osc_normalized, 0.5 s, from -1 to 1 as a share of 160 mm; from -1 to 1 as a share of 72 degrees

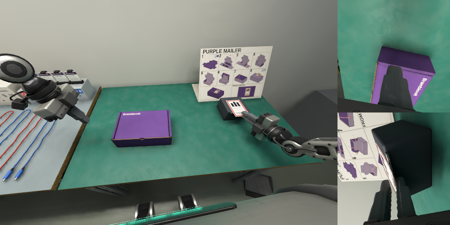R 408 -435 81, 94 20 -26, -27 1 -96, 10. L 410 253 181, -3 -26 -97, 99 -10 0, 0. Base. Head -9 50. Camera 116 -12 518, 64 -10 -76, -15 -99 0

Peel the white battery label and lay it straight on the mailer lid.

[0.000, 0.000, 0.000, 0.000, 0.000, 0.000, 0.99, 0.000, 0.000, 0.000, 0.000, 0.000, 0.000, 1.00, 0.000, 0.000, 0.000, 0.000, 0.000]
